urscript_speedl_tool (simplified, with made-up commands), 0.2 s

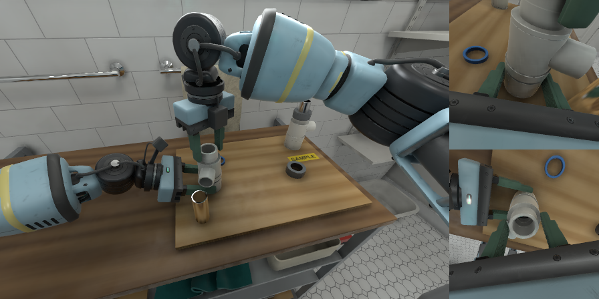R -37 234 300, -1 100 0, 72 1 69, 52. L -43 333 298, 91 34 23, 24 1 -97, 57. Base. Camera 370, 0 61 79, 100 0 0

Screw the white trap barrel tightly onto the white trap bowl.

right: speedl(in_tool([0.000, 0.000, 0.000, 0.00, -0.02, -0.56]), a=5)
right: rq_move(222)
left: speedl(in_tool([0.000, 0.000, 0.000, 0.00, 0.00, 0.00]), a=5)
left: rq_move(145)
set_base([0.000, 0.000, 0.00])
